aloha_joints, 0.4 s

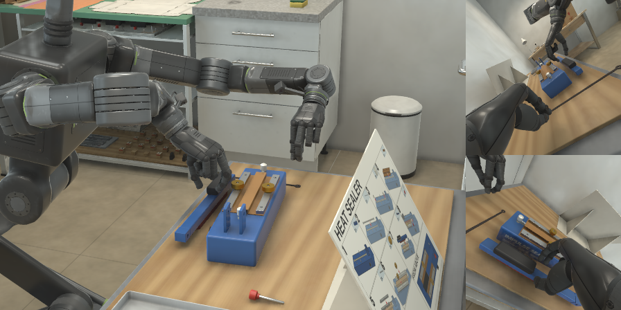R joints 118 32 -112 136 54 -89 117, 429 -102 82, 9 -2 -100, 98 -17 9, 33, tips 15 23 125, 24 71 126, 6 71 126, -10 40 66, -21 39 59. L joints 81 26 -57 49 120 -87 -82, 603 119 69, -6 -37 -93, 15 91 -38, 0, tips 13 -42 124, 23 -47 125, 6 -53 125, -10 -42 60, -22 -41 54. Torso joints 173. Base. Camera 736 -1506 753, -16 91 -39, 98 17 -1
[1.409, 0.458, -1.001, 0.855, 2.093, -1.513, -1.423, 0.00, 0.013, -0.042, 0.124, 0.023, -0.047, 0.125, 0.006, -0.053, 0.125, -0.010, -0.042, 0.060, -0.022, -0.041, 0.054, 2.067, 0.560, -1.948, 2.370, 0.936, -1.547, 2.046, 0.34, 0.015, 0.023, 0.125, 0.024, 0.071, 0.126, 0.006, 0.071, 0.126, -0.010, 0.040, 0.066, -0.021, 0.039, 0.059, 0.173, 0.000, 0.000, 0.000]

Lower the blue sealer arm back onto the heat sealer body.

[1.409, 0.458, -1.001, 0.855, 2.093, -1.513, -1.423, 0.00, 0.014, -0.046, 0.123, 0.024, -0.050, 0.125, 0.006, -0.052, 0.124, -0.010, -0.041, 0.059, -0.021, -0.041, 0.054, 1.993, 0.548, -1.997, 2.361, 0.834, -1.540, 2.075, 0.26, 0.015, 0.028, 0.125, 0.024, 0.065, 0.126, 0.006, 0.066, 0.126, -0.010, 0.040, 0.066, -0.021, 0.039, 0.059, 0.173, 0.000, 0.000, 0.000]
